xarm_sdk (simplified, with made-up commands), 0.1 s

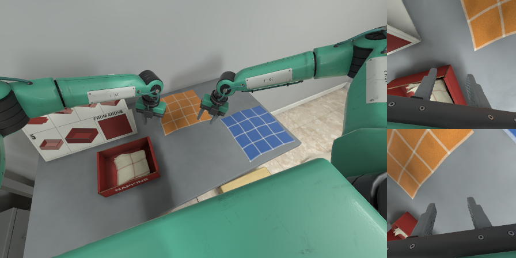R 554 -232 975, 10 31 -94, -47 -82 -32, 55. L 604 10 981, -1 19 -98, -46 -87 -16, 51. Base. Head -19 53. Camera 127 -26 1519, 57 -20 -80, -32 -95 0
right.set_servo_cartesian([553.8, -231.7, 974.8, -161.1, 3.4, -28.3])
right.set_gripper_position(424)
left.set_servo_cartesian([604.2, 9.7, 981.5, -170.6, 5.1, -26.7])
left.set_gripper_position(394)
base.move(0.0, 0.0, 0.0)
head.move(-18.9, 52.6)

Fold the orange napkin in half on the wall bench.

right.set_servo_cartesian([588.6, -253.9, 967.0, -163.0, 6.2, -35.9])
left.set_servo_cartesian([629.2, -7.1, 979.3, -173.2, 3.2, -35.2])
left.set_gripper_position(406)
base.move(-0.1, -0.1, 0.0)
head.move(-19.1, 52.6)
